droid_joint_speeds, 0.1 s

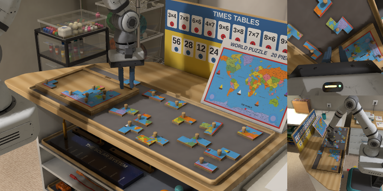R joints 10 34 118 1 28 -69, 514 -79 77, 0 1 -100, -85 53 1, 22. Torso joints 506. Base. Camera -355 -1034 667, 63 64 -44, 71 -71 0

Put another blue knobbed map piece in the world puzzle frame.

[0.40, 0.17, -0.37, 0.00, 0.20, -0.40, 0.80, 0.000, 0.000, 0.000, 0.00]
